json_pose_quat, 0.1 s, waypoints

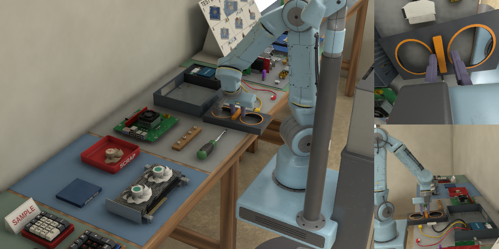R 324 -48 43, 2 -29 -96, -100 -9 0, 26. Camera -427 1463 1017, 45 -72 -52, -85 -52 -2
{"arm": {"position": [0.324, -0.048, 0.043], "rotation": [0.101, 0.730, -0.668, 0.107], "gripper": 0.026}}

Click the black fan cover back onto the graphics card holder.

{"arm": {"position": [0.324, -0.047, 0.044], "rotation": [0.101, 0.727, -0.671, 0.107], "gripper": 0.000}}
